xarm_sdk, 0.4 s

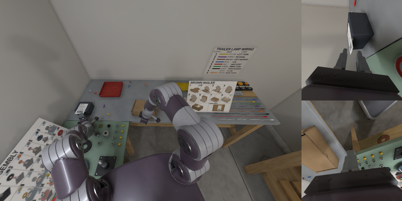R 429 -88 134, 13 21 -97, -85 53 0, 0. L 667 393 84, 90 39 -20, -25 8 -96, 30. Base. Camera 19 -21 865, 62 -19 -76, -29 -96 0
right.set_servo_cartesian([428.6, -87.6, 134.1, -179.9, 14.5, -122.0])
right.set_gripper_position(0)
left.set_servo_cartesian([666.9, 393.4, 84.1, -101.8, 10.0, -68.6])
left.set_gripper_position(268)
base.move(0.0, 0.0, 0.0)

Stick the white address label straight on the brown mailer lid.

right.set_servo_cartesian([427.8, -87.9, 134.4, -179.9, 14.5, -122.0])
left.set_servo_cartesian([693.6, 404.3, 77.5, -101.2, 9.7, -68.5])
base.move(-0.1, 0.1, 0.0)
